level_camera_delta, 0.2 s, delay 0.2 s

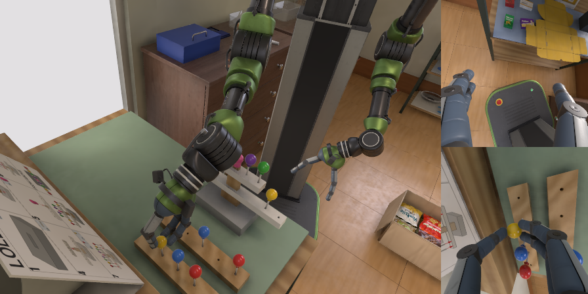R -67 575 358, -23 95 -21, 69 31 65, 18, tips 0 -20 146, 12 15 147, -12 15 147. L 403 750 721, -44 83 -32, -76 -16 63, 126, tips 0 75 145, 12 -74 147, -12 -74 147. Base. Camera 1455, 7 65 76, 99 -10 0

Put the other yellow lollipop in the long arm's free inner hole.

R499492500500500500482t500522490i500485493m500485493 L500500500 B500500500
